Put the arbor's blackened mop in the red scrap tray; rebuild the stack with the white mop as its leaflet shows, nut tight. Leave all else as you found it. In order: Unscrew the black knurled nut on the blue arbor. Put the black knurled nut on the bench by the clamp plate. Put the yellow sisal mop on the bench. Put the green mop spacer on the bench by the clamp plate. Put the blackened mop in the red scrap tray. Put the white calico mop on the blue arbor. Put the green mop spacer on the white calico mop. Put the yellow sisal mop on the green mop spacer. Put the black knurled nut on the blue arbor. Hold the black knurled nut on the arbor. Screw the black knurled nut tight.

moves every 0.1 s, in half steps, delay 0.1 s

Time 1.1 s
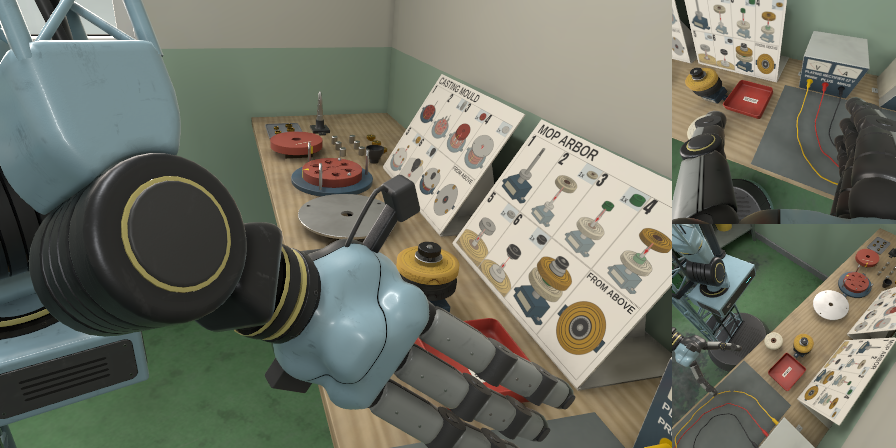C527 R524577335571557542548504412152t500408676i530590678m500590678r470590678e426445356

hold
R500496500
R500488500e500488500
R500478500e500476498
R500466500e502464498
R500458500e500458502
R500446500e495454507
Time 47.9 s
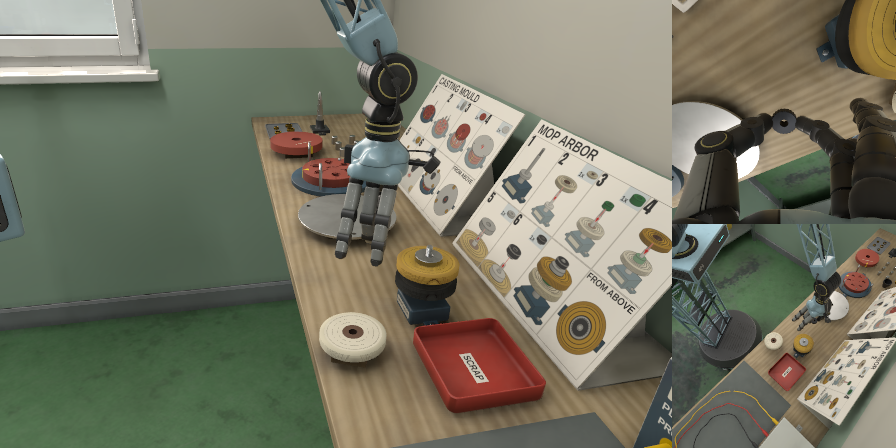C527 R521619460500600500466499406029t500473676i530595677m500525678r470606672e459454442

R498566499
R498542499
R500520500
hold
hold
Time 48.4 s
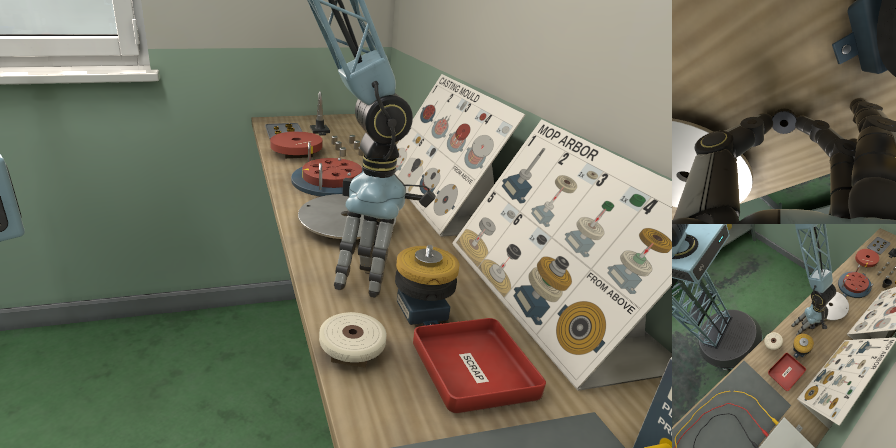C527 R521630460500600500466500406029t500473676i530595677m500525678r470606672e463461443

hold
hold
R500500500
R500502500500502500500
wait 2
R500500500t500506499m500491498r500501499
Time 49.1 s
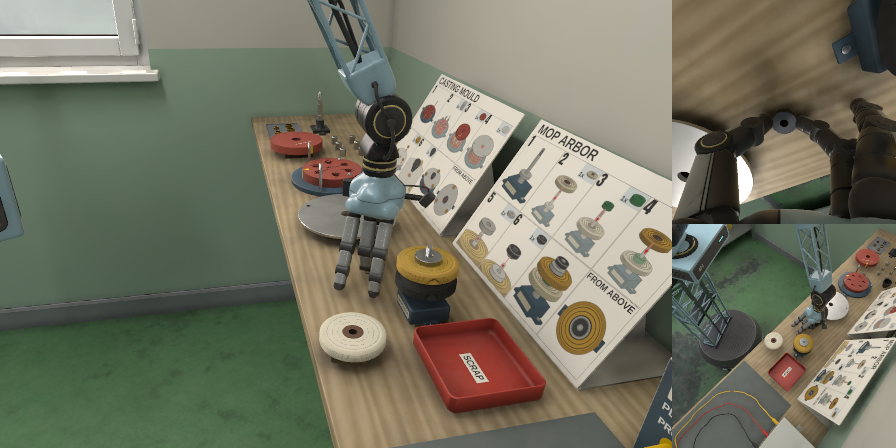C527 R521630460500600500465500406029t500473675i530595677m500525678r470606672e463461443

Rt500501500m500498500r500501500
R500498500t500499500m500501500
Rr500501499
R500498500t500499499m500500499
R500494500t500499500m500500499r500499501
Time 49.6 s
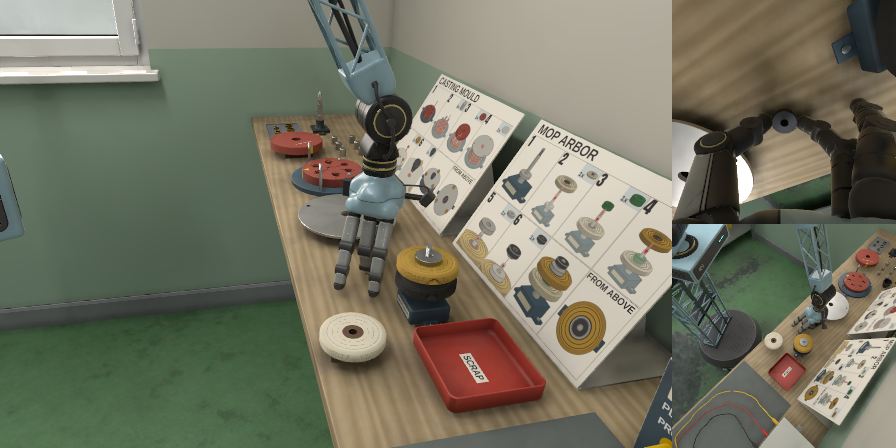C527 R521629460500600500465500406032t500472676i530595677m500527678r470606672e463461443

R500478500t500496500m500504500r500498502e497482490
R500456500t500491500i500513493m500509500r500508494
R501428498t500491500i500520488m500509500r500510493
R499408497t500498500i500521487m500501500r500511492
R500394500t500498500i500516489m500501500r500512491
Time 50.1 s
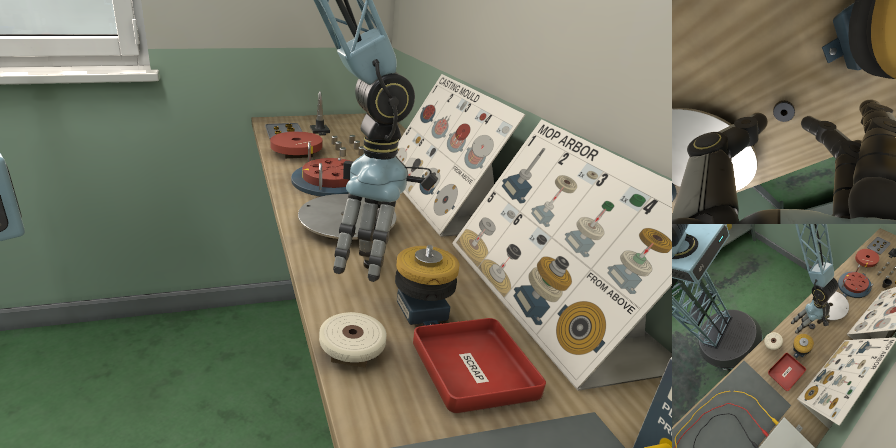C527 R521616460500600500465501406048t500464676i530612667m500535678r470614666e458451440

R501392496499498497500t500496500i500511491m500503500r500509492
R505404487499492491500t500492500i500507494m500508500r500508493
R509424474500486481500t500489500m500510500
R515458465500480475500t500488500i500503498m500511500
R517486459500478470500t500487500m500512500
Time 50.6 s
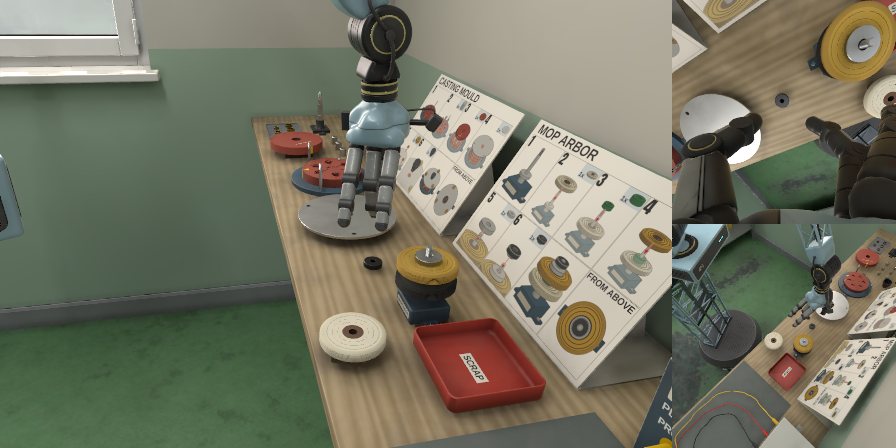C527 R523594456512599502474505404066t500455676i530624658m500544678r470624657e447434433

R517502459499478468500t500487500m500512500
R517502459499480466500t500487500m500512500
R517500459499480466500t500488500m500512500
R517500459499478468500t500488500m500512500
R517504457501478468500t500488500m500512500
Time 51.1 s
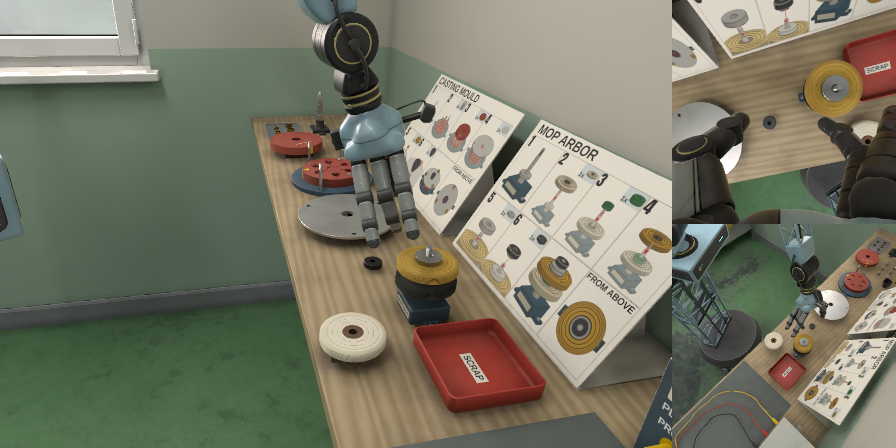C527 R528594445539592506496509400101t500437676i530625657m500562678r470624657e447429427

R517504459501478468500m500508500
R517502457501480466500e530504475
R517502459501478466500e532512482
R517504459501478466500e538520484
R517504457501478466500e543528488
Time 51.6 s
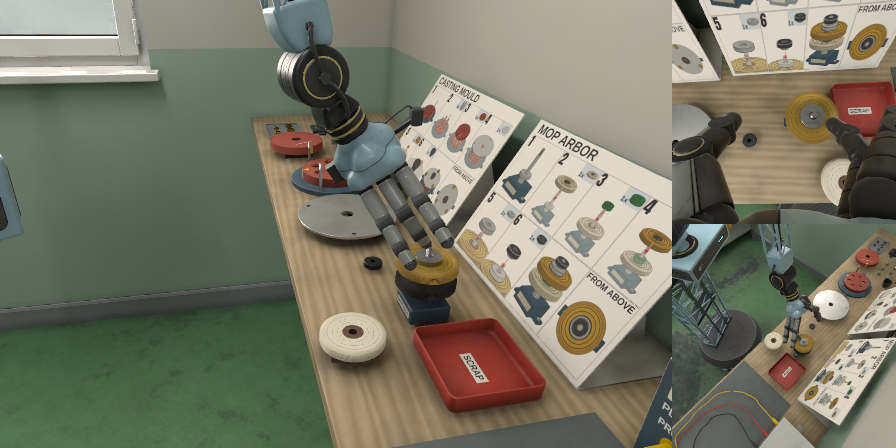C527 R533594435561577517518507402117t500429676i530625657m500569678r470624657e455431420

R517504457501480468500
R517508459501480468500
R516524461502480471500
R516540467502484475500
R510546478502490484500
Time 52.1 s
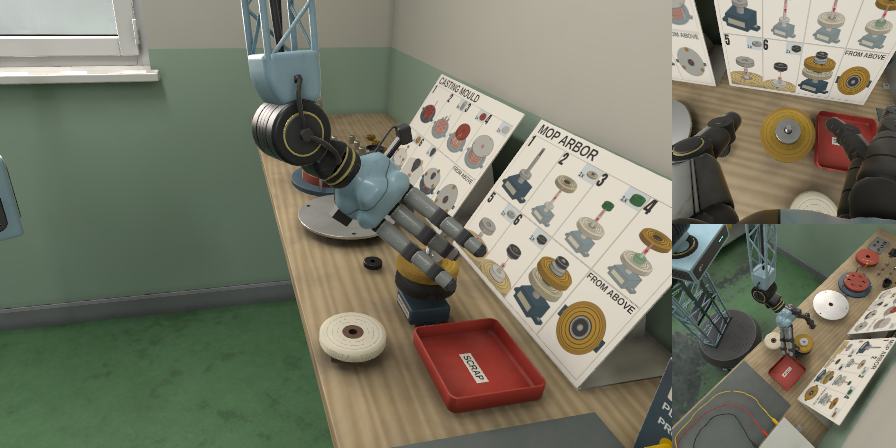C527 R537598426574560529536501407117t500429676i530625657m500569678r470624657e469443419

R503542492
R498526499
hold
hold
hold
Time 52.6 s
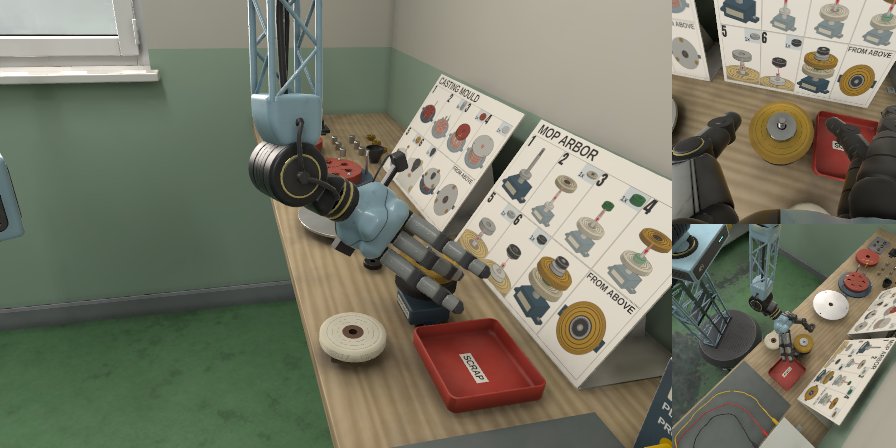C527 R538604425576557531538500407117t500429676i530625657m500569678r470624657e474450421

R500510500t500503500m500496500
R499520502t500506500r500499500e508522513
R499524502t500511500i500497503m500487501r500495504
R497522503t500501500i500500499m500499500r500501499
R498514499t500503501i500499501m500492501r500500501
Rt500496500i500502498m500505500r500503498
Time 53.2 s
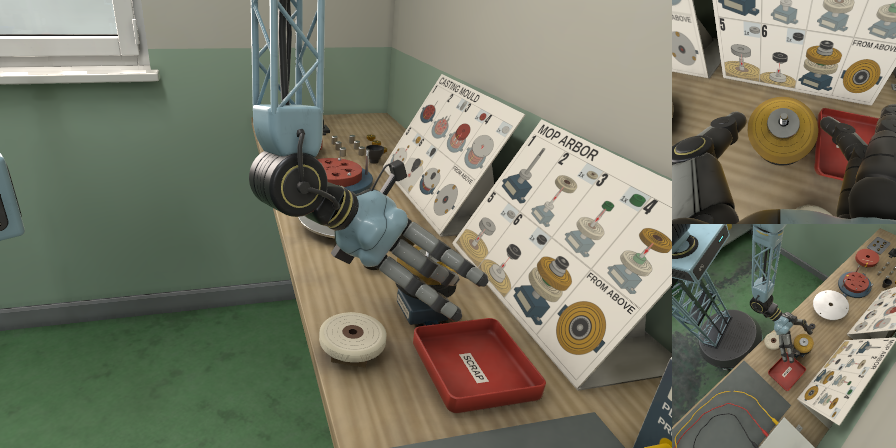C527 R537608425576557531538500407103t500435676i530623659m500562679r470623658e476455423

R500500500
Rt500500499m500500499
Rt500505499m500493499
Rt500508500m500490500
Rt500510500m500489500
